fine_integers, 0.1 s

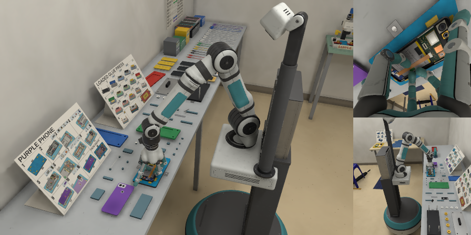R 425 230 19, 0 0 -100, -100 4 0, 17, tips 0 -17 133, 108 -35 134, 9 13 133, -9 13 133, -111 -36 131. Base. Camera 33 1184 1033, 23 -79 -57, -96 -29 1
42499,23013,1893,21731,-22662,-14,1706,0,-1739,13292,10798,-3536,13354,948,1294,13264,-942,1312,13257,-11144,-3581,13062,0,0,0

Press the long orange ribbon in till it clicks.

42575,23093,2597,21733,-22661,-15,1706,0,-1639,13293,11148,-3659,13009,916,1315,13215,-898,1321,13214,-11337,-3634,12876,-7,2,-2
